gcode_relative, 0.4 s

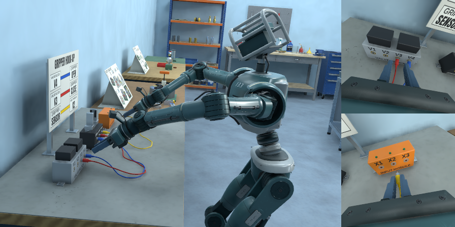R 653 -310 65, 81 -8 -58, -9 -100 1, 12. L 674 321 99, 81 -1 -59, -1 -100 1, 31. Base. Camera 387 1661 608, 1 -97 -25, -100 -3 7

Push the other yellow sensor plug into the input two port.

T1 G91 G1 X14.2 Y2.3 Z-9.8 A0.1 B-0.1 C3.8 S0.2
